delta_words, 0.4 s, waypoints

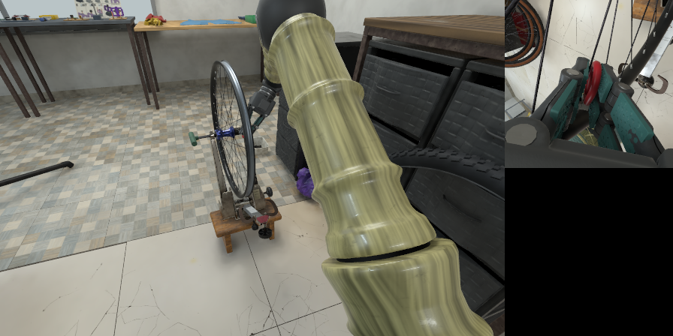R -23 415 804, -48 76 -44, 83 55 3, 12. Base. Head -33 36. Camera 1040, 0 59 81, 100 0 0

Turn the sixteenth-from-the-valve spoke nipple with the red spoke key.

R left 3 down 4 away 3 tipnear 2 cw 2 tipleft 5 close 6 B500500500 E501500
